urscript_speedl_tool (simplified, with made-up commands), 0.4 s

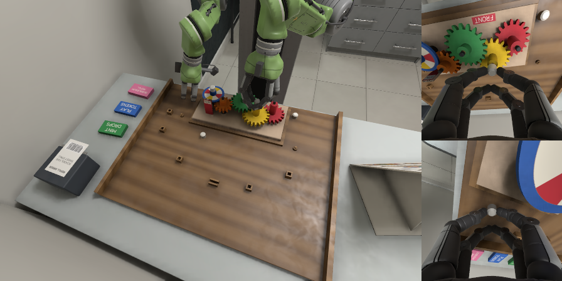R -137 561 574, -26 97 -1, 4 0 -100, 13, tips 18 -14 146, 18 15 146, -18 5 146, -18 -6 146. L 89 466 428, -13 97 -22, 86 1 -51, 13, tips 19 15 146, 18 -14 147, -18 -7 146, -18 4 146. Base. Camera 596, -8 84 54, 100 9 0

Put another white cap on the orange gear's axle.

right: speedl(in_tool([0.000, 0.000, 0.000, 0.00, 0.00, 0.00]), a=5)
right: rq_move(255)
right: set_thumb([0.000, 0.000, 0.000])
right: set_index([0.000, 0.000, 0.000])
right: set_middle([0.000, 0.000, 0.000])
right: set_ring([0.000, 0.000, 0.000])
left: speedl(in_tool([0.005, 0.000, 0.018, 0.00, 0.00, 0.00]), a=5)
left: rq_move(254)
left: set_thumb([0.000, 0.000, 0.000])
left: set_index([0.000, 0.000, 0.000])
left: set_middle([0.000, 0.000, 0.000])
left: set_ring([0.000, 0.000, 0.000])
set_base([0.000, 0.000, 0.000])
